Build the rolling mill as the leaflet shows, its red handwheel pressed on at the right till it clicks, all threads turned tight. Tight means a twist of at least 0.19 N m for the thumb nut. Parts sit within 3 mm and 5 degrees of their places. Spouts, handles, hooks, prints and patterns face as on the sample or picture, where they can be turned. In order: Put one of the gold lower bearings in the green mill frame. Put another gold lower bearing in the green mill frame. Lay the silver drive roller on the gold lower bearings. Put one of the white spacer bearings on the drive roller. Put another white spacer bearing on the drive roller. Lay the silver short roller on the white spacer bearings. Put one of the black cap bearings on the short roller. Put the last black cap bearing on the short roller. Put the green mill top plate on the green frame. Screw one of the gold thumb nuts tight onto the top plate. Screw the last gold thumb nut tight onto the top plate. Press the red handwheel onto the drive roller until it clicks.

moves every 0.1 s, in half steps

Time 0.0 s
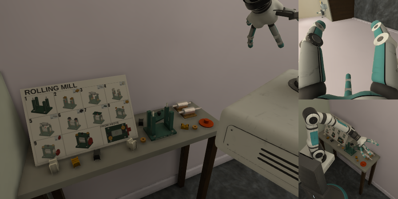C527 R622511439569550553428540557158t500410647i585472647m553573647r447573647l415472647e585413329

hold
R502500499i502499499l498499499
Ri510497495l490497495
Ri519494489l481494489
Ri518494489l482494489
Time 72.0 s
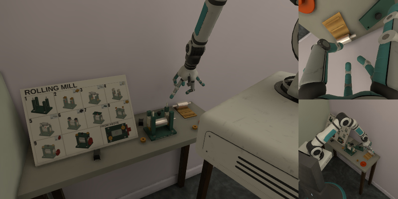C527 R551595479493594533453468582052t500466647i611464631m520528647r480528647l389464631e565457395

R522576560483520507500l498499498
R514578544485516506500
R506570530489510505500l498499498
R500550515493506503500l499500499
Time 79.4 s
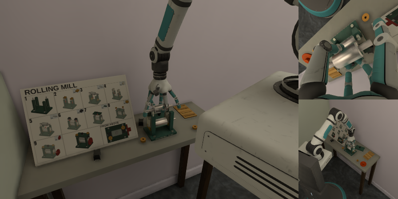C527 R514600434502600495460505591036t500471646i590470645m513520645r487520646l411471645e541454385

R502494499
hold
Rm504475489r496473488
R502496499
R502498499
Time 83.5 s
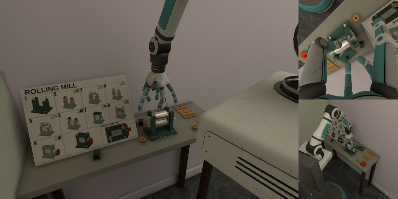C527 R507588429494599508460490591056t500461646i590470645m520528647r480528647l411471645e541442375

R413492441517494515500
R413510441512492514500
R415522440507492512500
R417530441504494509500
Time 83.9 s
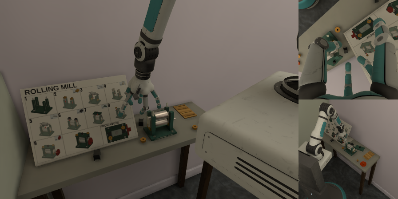C527 R487589417484597517457477587056t500461646i590470645m520528647r480528647l411471645e533441367

R418538443497496503500
R416540444490496497500
R417546445485496491500
R420550448487496488500
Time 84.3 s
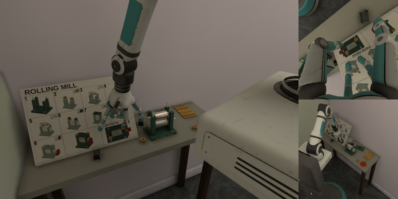C527 R470597406484598513454481587056t500461646i590470645m520528647r480528647l411471645e519451364

R423554449486498486500
R427556450488500486500
R434558456490500487500
R446554464492498490500
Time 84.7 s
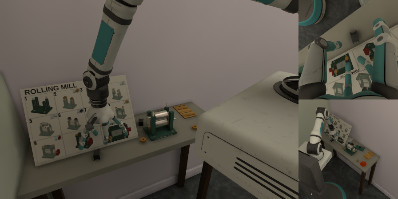C527 R453610395496600503452495588056t500461646i590470645m520528647r480528647l411471645e506467361

R467542477
R485528489497500499500
R496512495
hold
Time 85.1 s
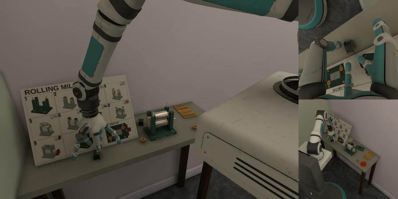C527 R446619390500600500451500587056t500461646i590470645m520528647r480528647l411471645e502476360

hold
hold
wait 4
Rt500488500i498501500m501502500r495507500l505502501
Ri483506506l519506507
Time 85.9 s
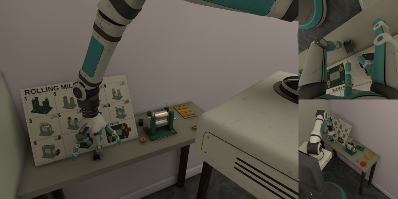C527 R446619390500600500451500587058t500459647i589471645m520528647r479529647l412471645e502476360

Ri481507507l519506506
Ri481506506l519506505
Ri481506504l519506503
Ri480506503l519506502
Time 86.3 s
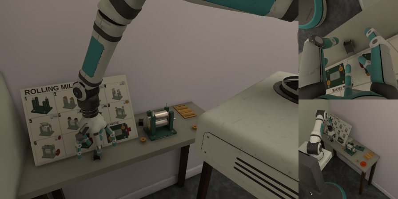C527 R446619390500600500451500587071t500449646i568478652m521530647r475535647l434478652e502476360

Ri484505501l519506501
Ri488504500l519506499
Ri492503499l519506498
Ri493503498l519506497
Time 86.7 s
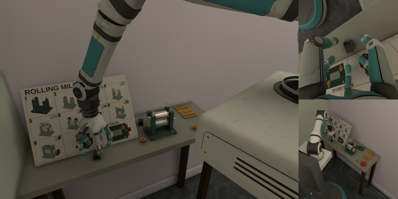C527 R446619390500600500451500587071t500449646i551483653m521530647r475535647l457486652e502476360

Ri494502498l518506496
Ri494502498l516505496
Ri494502498l511504497
Ri494502497l506502498
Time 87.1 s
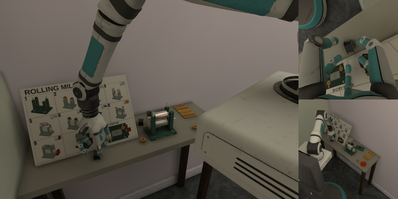C527 R446619390500600500451500587071t500449646i543486651m521530647r475535647l476492648e502476360

Ri494502497
Ri495502497
Ri496501498
R503498501
R504508500
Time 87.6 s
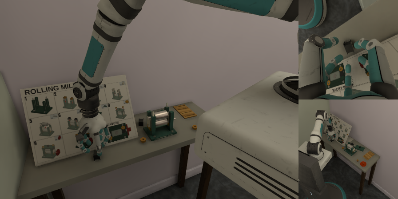C527 R446619390500600500451500587071t500449646i536489647m521530647r475535647l479493647e502476360

R504520500500498500500
R504530500
R503534501
R503532501
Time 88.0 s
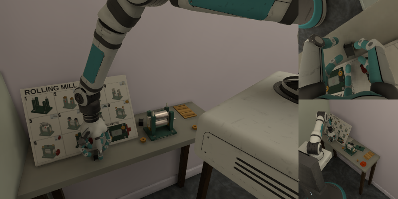C527 R446625390500600500451500587071t500449646i535489647m521530647r475535647l479493647e501481361

R502524499
R504512498
R502502499
hold
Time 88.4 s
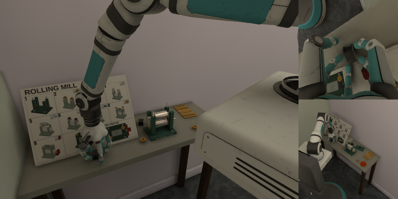C527 R446629390500600500451500587071t500449646i535489647m521530647r475535647l479493647e500484361

hold
Ri492503500m496493500l508503500
Ri490503500m494491500
Rl508503500
Rl505502499
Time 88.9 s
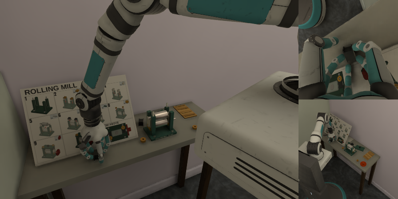C527 R446629390500600500451500587066t500449646i528491647m517523647r475535647l485495647e500485361

Ri495502499m497496499l506502499
Ri494502498m496495498l509503497
Ri492502497m495494497l511503496
Ri491502496m494494496l513504494
Ri490502495m493493495l515505492
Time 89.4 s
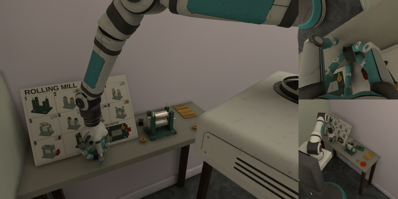C527 R446629390500600500451500587065t500449646i527492647m517522647r475535647l486495649e500484361

Ri489501494l516505491
hold
hold
R504486500
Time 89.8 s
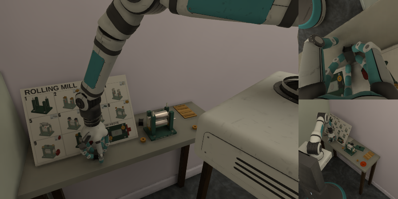C527 R446629390500600500451500587064t500449646i525492646m516521646r475535647l486495649e500484361

R505474502
R514456507503500503500
R527444513506500508500
R541438522511498517500
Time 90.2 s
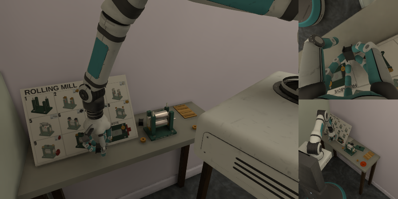C527 R450619393495600503450495587064t500449646i525492645m516521646r475535647l486495649e503475361

R555440529516494524500
R563442532522492528500
R560448531521492526500
R543464519517494519500
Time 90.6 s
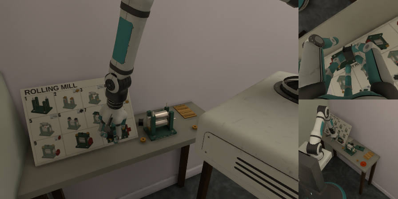C527 R461609399478596516449475582064t500449646i525492645m516521646r475535647l486495649e513458363

R525480514511498511500
R520486511509498505500
R521484513509498505500
R520484511509500505500
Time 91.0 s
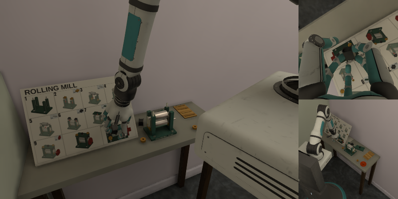C527 R466605402470593523449464578064t500449646i525492645m516521646r475535647l486495649e517454363

R521486509507500506500
R518486508507498506500
R524482512510498509500
R546470522519498514500
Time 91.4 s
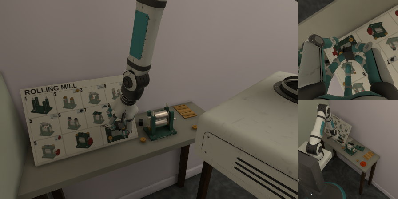C527 R470602405465589529451456575064t500449646i525492645m516521646r475535647l486495649e519451364

R566456534528498516500
R578448542530498516500
R582448546526498506500
R583450550517500493500
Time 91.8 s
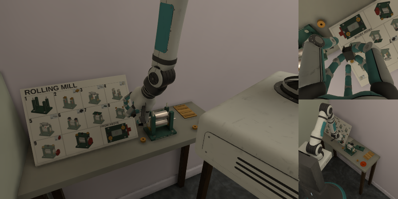C527 R487591415458579545453438563064t500449646i525492645m516521646r475535647l486495649e529444367

R584452552504500483500
R586456551492500475500
R586460551483502470500
R581468551479502470500
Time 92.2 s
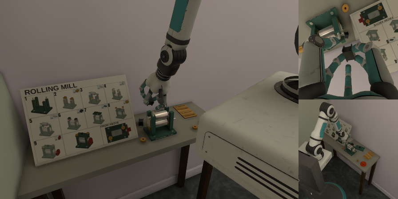C527 R503583424471586541444450566064t500449646i525492645m516521646r475535647l486495649e543435367

R578478552475500471500
R574490549472500473500
R571504546469500476500
R562522541467498479500
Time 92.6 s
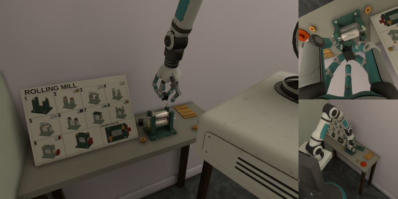C527 R521582435491598519436480574064t500449646i525492645m516521646r475535647l486495649e551435371

R548538532469498482500
R530552520475496486500
R517556510481496491500
R507544501489498494500
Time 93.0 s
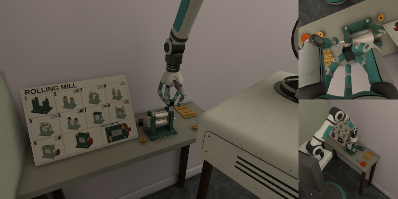C527 R527594439500600501433499574064t500449646i525492645m516521646r475535647l486495649e550446383

R502526499
R499510498
hold
hold
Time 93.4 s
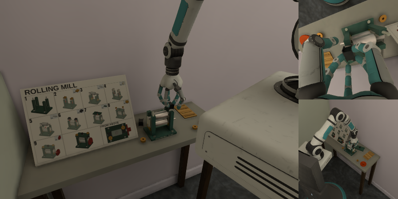C527 R527596439500600500433500574064t500449646i525492645m516521646r475535647l486495649e549449385

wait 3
R501498497
hold
hold
R499500498504500494500
R498504496506502489500
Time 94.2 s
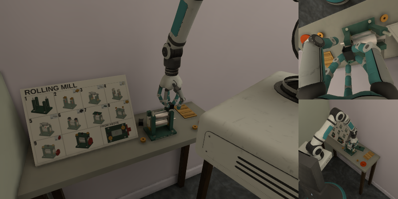C527 R527596439502600501433500574064t500449646i525492645m516521646r475535647l486495649e548450385

R496510495508502488500
R497514499507502491500
R499516498504500494500
R502516499
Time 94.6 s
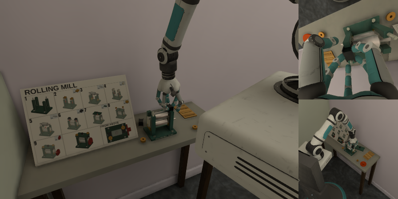C527 R526600439509599506434502575064t500449646i525492645m516521646r475535647l486495649e545452385

R502516499
R502512499
hold
R501500497
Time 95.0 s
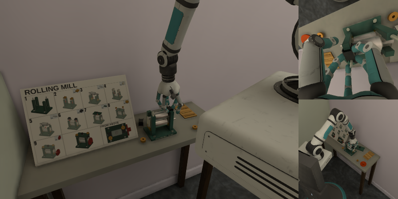C527 R526603439509599506434502575064t500449646i525492645m516521646r475535647l486495649e544454386

hold
hold
Rt500508500i509497500m506508500r498503500l492497500
Ri508498498m505507498
Ri508497498l492497500
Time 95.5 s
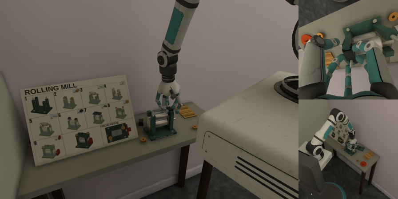C527 R526603439509599506434502575065t500455646i529491645m519525645r473537647l482494648e544454386

R502498499i510497500m504505500l492498500
Ri510496502m501502502l492498499
Rm500501502l492498499
Ri504499502l492497499
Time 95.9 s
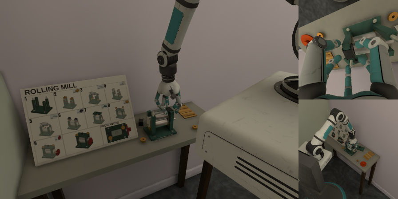C527 R526603439509599506434502575068t500457646i540487645m522529646r473538647l473491648e544454386

Rm499499501l491497499
Ri500500501l491497499
Rl489497500
Rl488496500
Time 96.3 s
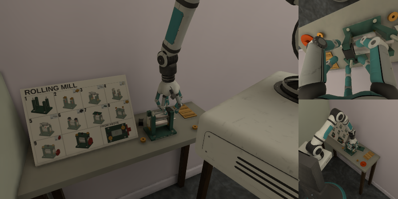C527 R526603439509599506434502575067t500457646i541487646m521528647r473538647l463488647e544454386

Rl489496500
hold
R502492499
R502486499
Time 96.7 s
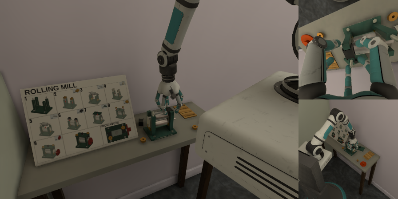C527 R526603439509599506434502575067t500457646i541487647m521528647r473538647l453484647e544454386

R502484499
R501486497
hold
R502496499
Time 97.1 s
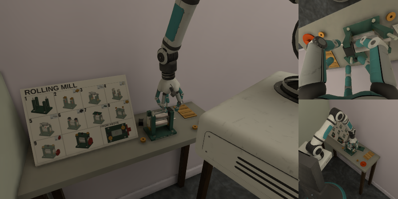C527 R526600439509599506434502575067t500457646i541487647m521528647r473538647l452484647e545452385

hold
hold
Rt500511500m495493500
Rt500516500
Rt500514500
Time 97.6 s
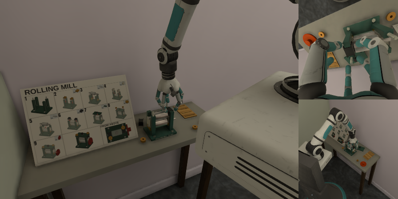C527 R526600439509599506434502575058t500466647i541487647m518524647r473538647l452484647e545452385

hold
hold
hold
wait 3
R500486500
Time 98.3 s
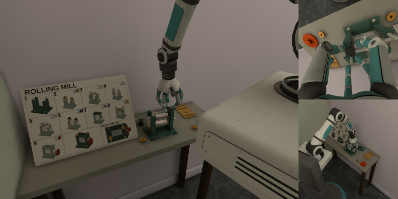C527 R526600439509599506434502575050t500473646i541487647m516521647r473538647l452484647e545452385

R497470503503498501500
R480458515502492504500
R460454529499484503500
R436474544495476504500
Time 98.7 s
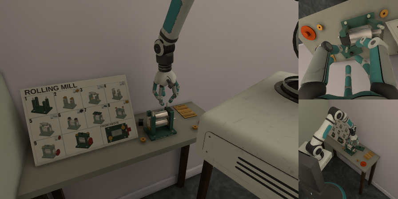C527 R520591444507600506428501569050t500473646i541487647m516521647r473538647l452484647e545449383

R419504551492472506500
R414534544487472505500
R416554532485470506500
R425572513483468507500
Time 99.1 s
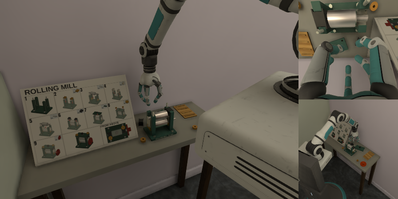C527 R501600452503600497414504551050t500473646i541487647m516521647r473538647l452484647e537464389

R437580500482470508500
R452578487482474508500
R466570481485478506500
R483552485492486506500
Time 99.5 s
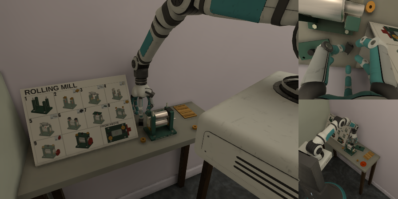C527 R491617449501599484406506533050t500473646i541487647m516521647r473538647l452484647e531486393

R492534490495494504500
R498514496
R501502497
hold
